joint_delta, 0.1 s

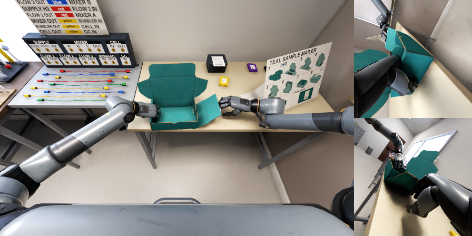R joints 63 72 -112 84 31 49 35, 556 -231 914, 19 50 -84, 31 78 54, 25, tips 16 26 123, 25 68 124, 6 67 124, -14 68 121. L joints 18 49 -40 110 59 -42 -60, 561 132 884, 52 0 -85, 0 100 0, 3, tips 17 -40 122, 25 -60 124, 6 -60 124, -14 -60 120. Torso joints 737. Base. Head 0 55. Camera 122 0 1481, 57 0 -82, 0 -100 0

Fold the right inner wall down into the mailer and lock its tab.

R518487491476476538522507t500497500i500504500m500503500r500503500 L500500500500499500500497t504474487i499518493m500509496r500504499 B500500500 E501500
